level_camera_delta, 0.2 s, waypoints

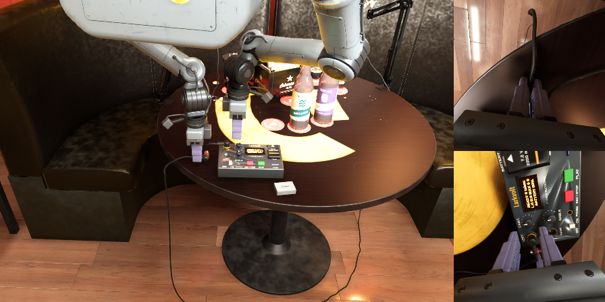R 38 647 1043, -1 100 0, -4 0 -100, 34. L -88 735 1030, 0 100 0, 4 0 100, 10. Camera 1510, 1 57 82, 100 -1 0

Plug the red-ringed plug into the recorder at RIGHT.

R500500500500500500500 L500500500500500500490
